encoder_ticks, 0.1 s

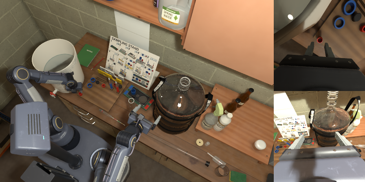R joints -13 -37 -2 124 -38 37 19, 365 -289 461, 88 -2 -47, -3 -100 0, 109. L joints 42 28 30 121 -62 39 68, 383 321 81, 10 6 -99, 56 -83 0, 36. Torso joints 579. Base. Camera 8 -456 1448, 39 25 -89, 51 -86 -2
1898,1627,2029,3454,1617,2467,2269,109,2528,2361,2385,3428,1338,2491,2824,36,579,0,0,2048

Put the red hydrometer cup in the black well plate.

1899,1627,2029,3455,1616,2467,2269,109,2523,2366,2379,3429,1326,2486,2834,36,579,0,0,2048
